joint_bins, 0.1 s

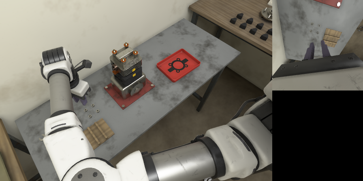R joints -74 91 96 94 90 84 44, 724 251 869, 1 0 -100, -89 -45 -1, 24. Torso joints 645. Base. Camera 305 287 1458, 45 -32 -84, -63 -77 -4

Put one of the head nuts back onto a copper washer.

130 122 135 124 134 123 123 55 128 128 128 128
